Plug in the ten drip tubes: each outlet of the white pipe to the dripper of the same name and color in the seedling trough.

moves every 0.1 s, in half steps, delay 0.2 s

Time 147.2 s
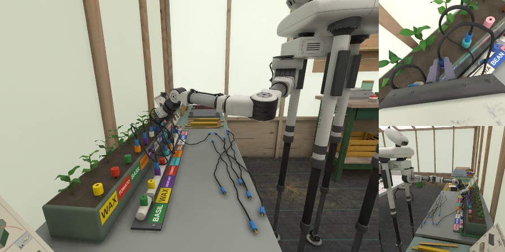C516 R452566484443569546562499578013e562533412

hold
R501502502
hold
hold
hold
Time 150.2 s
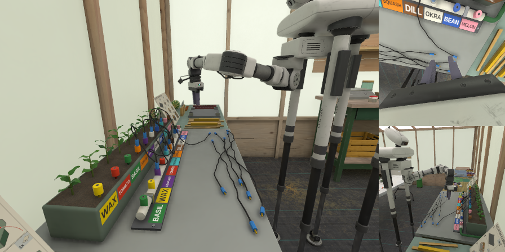C516 R509549523509600504457500591031e538496439

R543542546513472478500e492542501
R539546541516470479500e496548495
R538550539516470479500e500552489
R534556534516470481500e504556483
R532558533519470482500e509560479
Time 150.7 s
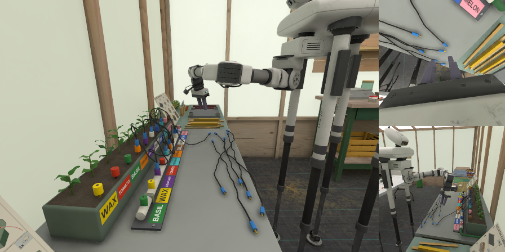C516 R519559534523595519437500578031e536504439

R528562528520470484500
R524568523520470484500
R518566521520470486500
R516570515522470485516
R513570512523470487500
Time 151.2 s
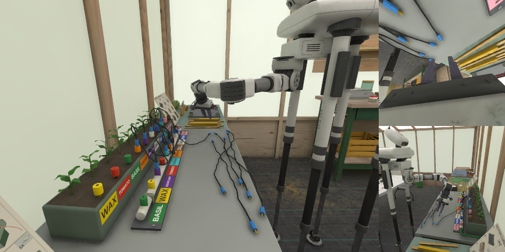C516 R526575541529586541419500558031e539520434

R508570510522472490500e546572468
R505562507520474490500e544560475
R503550503517478494500e543552478
R503534501511486496500
R503520501506492498500
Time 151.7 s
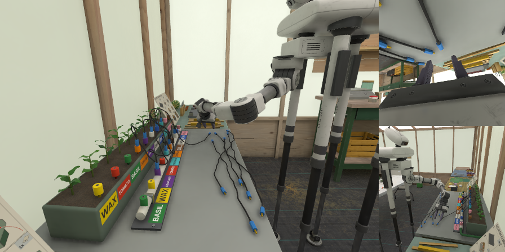C516 R528592544525573563407500536047e549539426

R500510500
R500504500
R500500500500500500500
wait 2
R496506501500500500479
R494514502
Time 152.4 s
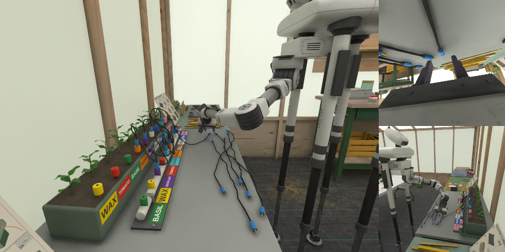C516 R528596544522571567405500531047e554545424

R496522501502500499500
R500526500
R500524500
R498518501
hold
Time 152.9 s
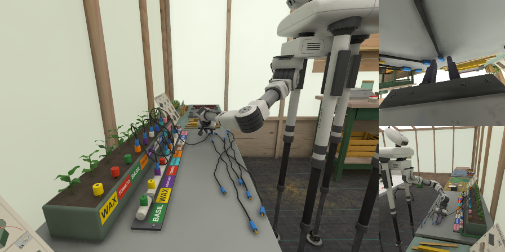C516 R527600544522570568405500531026e555548425

hold
R500504500498500501475
hold
hold
hold
hold
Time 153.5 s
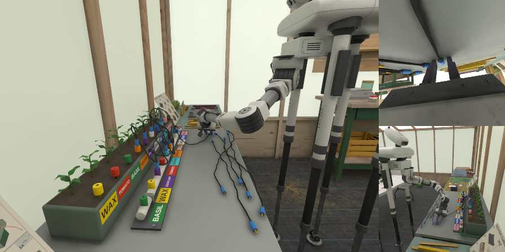C516 R527602544522570568405500531025e555549426

hold
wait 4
R500486500494502502500
R499468498489504504500
R495450498479510508500e454432515
R489446493472514510500e443414525
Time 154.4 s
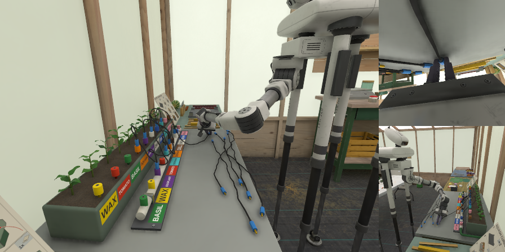C516 R527600544522572566405499532013e553545426

R484444491468516512500e442406534
R479444489467516514500e450410538
R474446486468516516500e457414539
R469450486468516518500e463414544
R464454484468516518500
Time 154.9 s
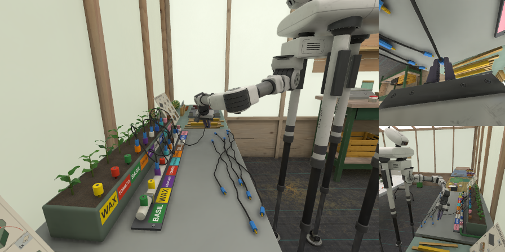C516 R524586542520588543410500543013e540523434

R460456483468518518500
R456462480469518520500
R452464480471516519500
R447470479472516521500
R445476480472516521500e491444544
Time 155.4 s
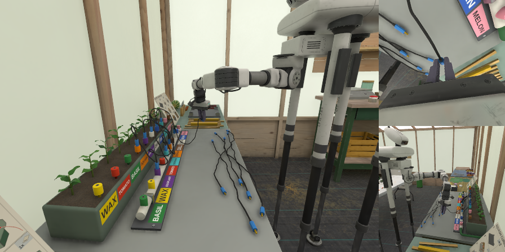C516 R514575538509599514418499557013e533505445

R444482482470516524500
R442484483473516525500
R442488483474518527500
R442494481474518527500
R441500486476516526500
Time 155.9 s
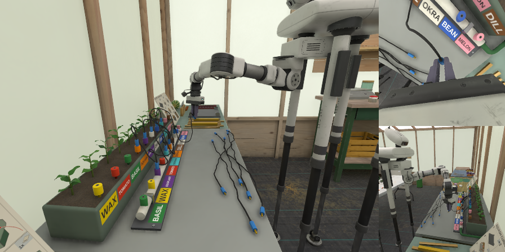C516 R500569533490599490427499568013e531493456

R440504488476516526500e495480538
R441508490476516528500e495482538
R441514492479518529500e494490536
R444522493480518531500
R449528495481516529500
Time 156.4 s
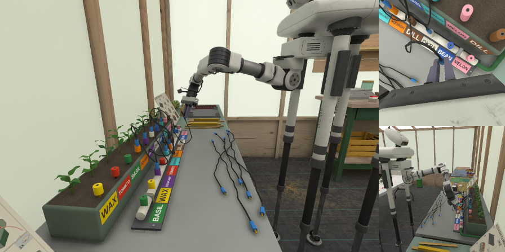C516 R486570530467591473436500577013e530490464

R461530499484514525500
R473530502487512522500
R485524501491510516500
R494516500495506510500
hold
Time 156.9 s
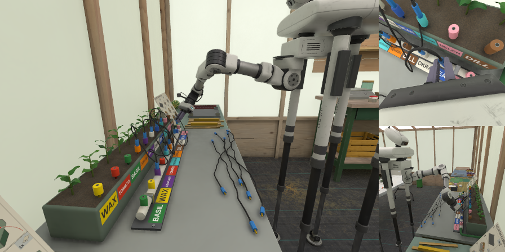C516 R474577529442574465448499585013e527493472

hold
R500500500
hold
hold
hold
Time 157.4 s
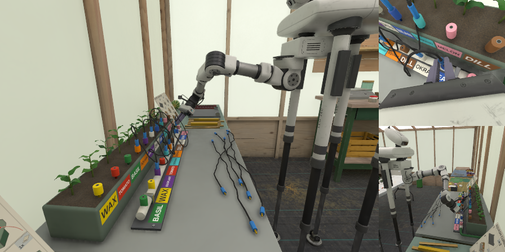C516 R474579529439572466450499586013e527494473

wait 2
R503508503498500501500e499500513
R504518505497500503500
R504520505497500503500
R502516499
R500512500
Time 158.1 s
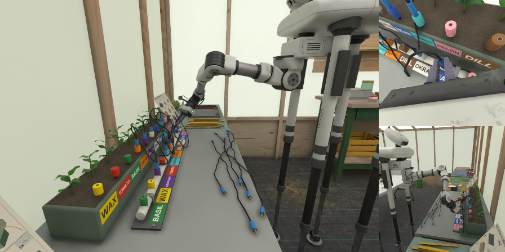C516 R474580529439571465450499586013e527494475

R500512500
R500514500
R500518500501500497500
R500522500
R500526500502502495500
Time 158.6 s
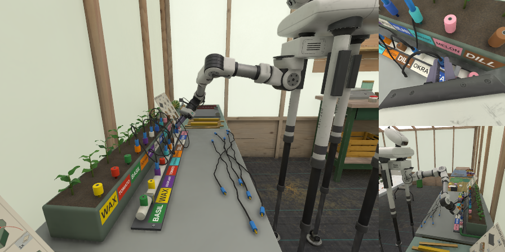C516 R474583529438569464449499586013e526496476

R500530500
R500534500504500492500
R502538499e498512501
R502538499505500490500
R502534499
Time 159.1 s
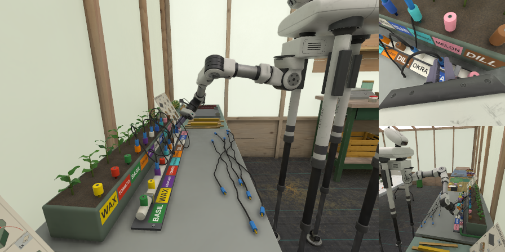C516 R474584529438569464449499586013e526498476

R502534499504502492500
hold
hold
R502524499502502495500
R500514500500502496500
R500504500499502498500
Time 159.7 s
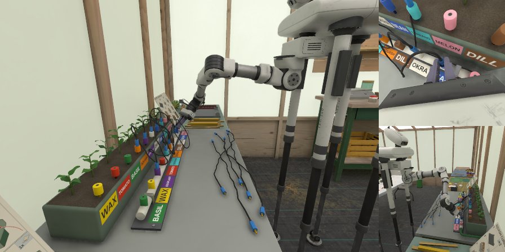C516 R474585529438570464449499586013e526498476

R500498500500500500500
R500496500
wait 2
R500498500500500500514
R500500500
hold
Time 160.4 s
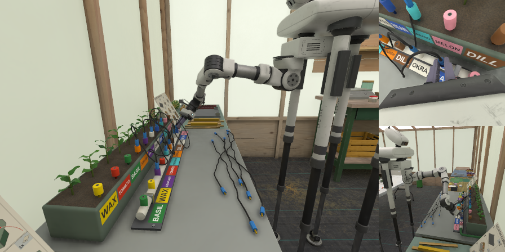C516 R474585529438570464449499586013e526497476

hold
hold
hold
hold
R513484506500502500504
R526462512501502497500e507468495
